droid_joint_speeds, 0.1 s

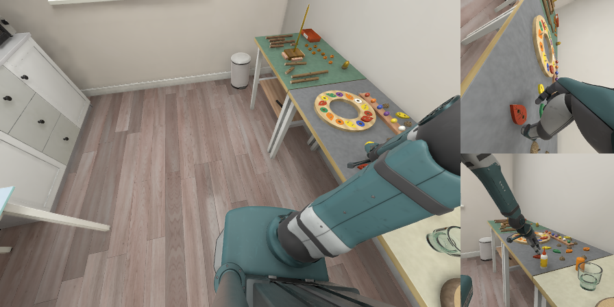R joints 50 13 132 -13 -46, 372 -387 42, -13 -52 -84, 97 -25 0, 34, tips 16 13 124, 15 80 126, 6 43 74. Torso joints 470. Base. Camera 9 178 628, 53 4 -85, 7 -100 0

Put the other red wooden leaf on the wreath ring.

[0.02, 0.04, -0.02, 0.03, 0.10, 0.65, 0.000, 0.000, 0.000, 0.000, 0.000, 0.000, 0.000, 0.000, 0.000, 0.000, 0.000, 0.000, 0.00]
